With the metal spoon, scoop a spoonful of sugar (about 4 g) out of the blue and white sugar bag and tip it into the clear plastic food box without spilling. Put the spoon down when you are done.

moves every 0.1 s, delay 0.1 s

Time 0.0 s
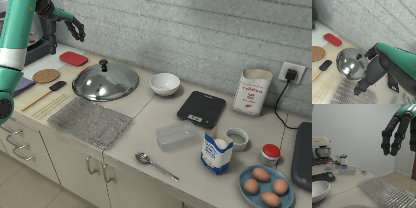C539 R408616489500600500548500588119t521486652i530630654m506630655

hold
Ri499500500m500498500
Ri497500500m500476498
Ri494500500m501446482
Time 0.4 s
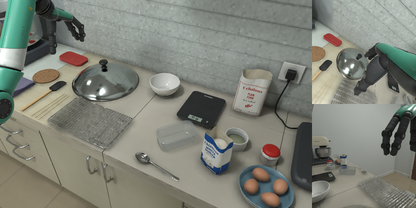C539 R408616489500600500548500588119t521486652i529630654m506629654

Ri493500499m502433454
Rm502450448
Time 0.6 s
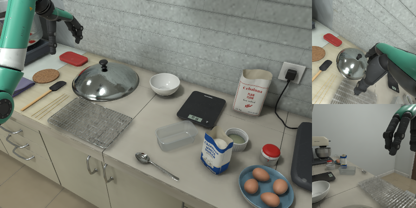C539 R408616489500600500548500588103t521486652i526629653m506590645

Rm502478462
Rm501494484
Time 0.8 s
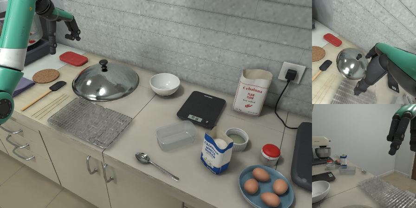C539 R408616489500600500548500588085t521486652i522626654m508557607

Rm501498492
Ri499499500m500499494
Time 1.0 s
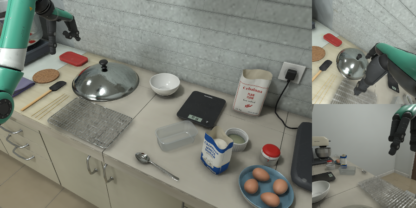C539 R408616489500600500548500588084t521486652i522625654m508555598

R501500499t500506501i499494500
R503501497t500511501i499489500
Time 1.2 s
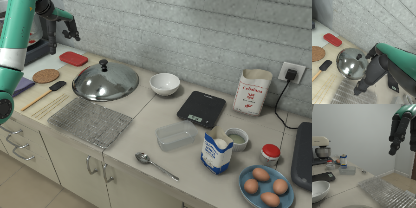C539 R408616489500600500548500588082t521486652i522623655m509554594

R505502495t500513501i500491499
R507503492t500513500
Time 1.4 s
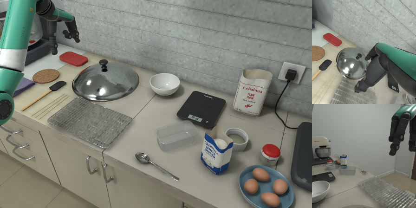C539 R409617488500600500548500588070t522494653i521615656m508554593

R510504489t500512500i500495499
R513505487t500512499i500490496
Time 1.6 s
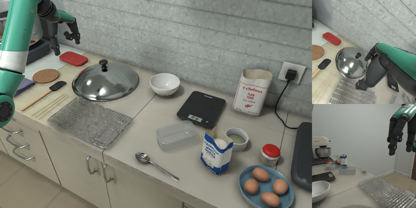C539 R411617486500600500548500588060t522502653i521611655m508554593

R516507484500501500500t500511495i501488490
R518508481t501512487i502487484
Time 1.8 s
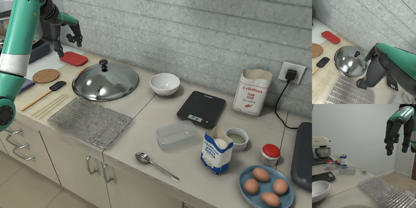C539 R414619483500600500548500588049t522510653i521604653m508554593

R520509479t502511483i503489485
R521509478i503489490
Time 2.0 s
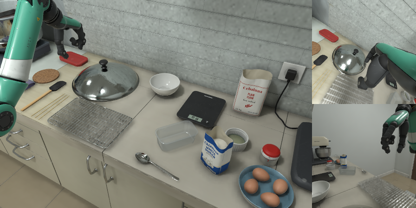C539 R419621478500600500549500587036t522518645i523595642m508554593

R521509478t501509491i502490496
R521509478499501500500t501510496i501494499
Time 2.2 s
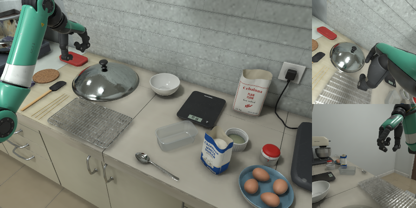C539 R423623473500600500549500587029t524522636i525589636m508554593

R522510478t500507499i500500499
R522510477t500501499i500497499m500500498
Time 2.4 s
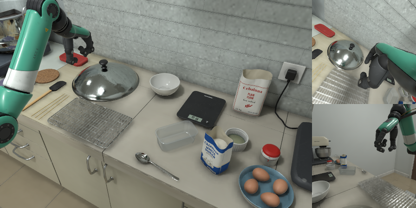C539 R428625468500600500550500587020t524529633i526584635m508554593

R521509477t500495500i500498500m500501500
R521509478500501500500t500501500
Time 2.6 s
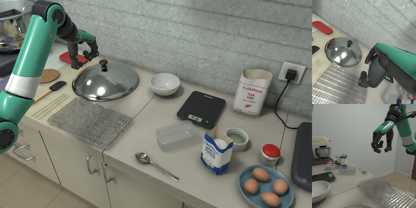C539 R433627463500600500550500587019t524530633i526584634m508554592

R522509478t500504500m500500501
R521510478t500505500
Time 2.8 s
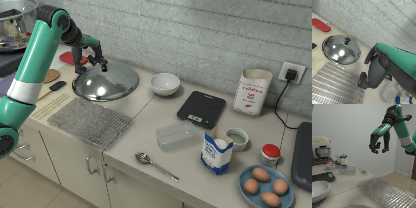C539 R438629458500600500550500586020t524529634i526583635m508555593

R521509478t500501499i500498500
R521509478t500505498i501493498m500500497
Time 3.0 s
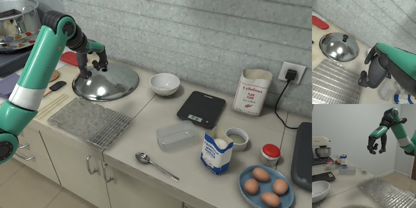C539 R443631454500600500550500586016t524532633i526583635m508554593

R521510477500501500500t500502500i500500501m500501500
R521509477t500503499i500498499m500500499
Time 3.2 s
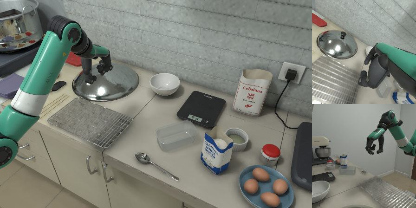C539 R448633448500600500551500586013t524534632i526579634m508554591

R522509478t500499501i499504501m500500502
R522510478
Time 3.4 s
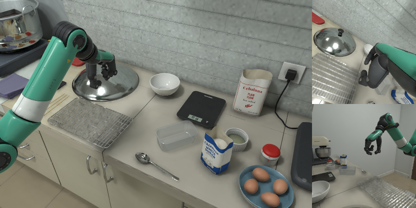C539 R453635443500600501551500586012t524535632i526580635m508555592

R521510478499501500500
R521509477
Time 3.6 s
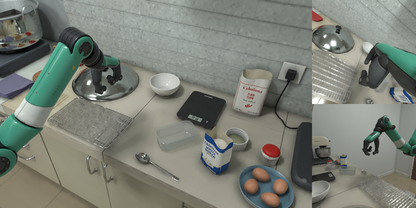C539 R458638439500600500551500586014t524534633i526582635m508554593

R521509478
R521509478
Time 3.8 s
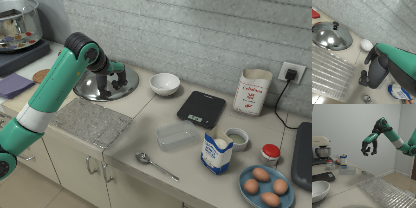C539 R462640434499600500552500586014t524534633i526583635m508554593

R521509478500501499500
R521509477
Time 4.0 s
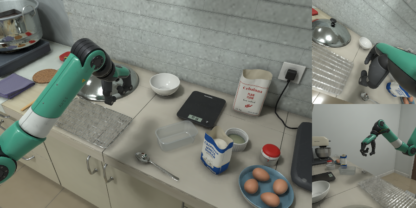C539 R467642429500600500552500586014t524534633i526583635m508554593

R521510477500501500500
R522509478
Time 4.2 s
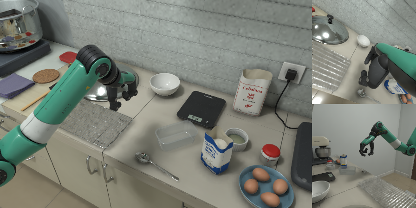C539 R472644424500600500552500585014t524534633i526583635m508554593

R522509478
R521509478
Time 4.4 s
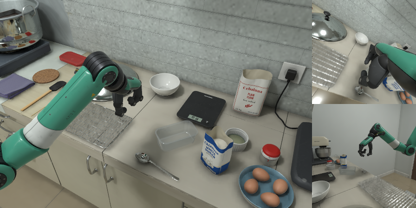C539 R477646419500600501553500585014t524534633i526583635m508554593

R521509478
R521509478500501500500
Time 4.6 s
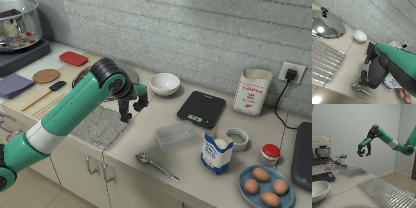C539 R482648414500600500553500585014t524534633i526583635m508554593

R521510478
R520511479499501499500
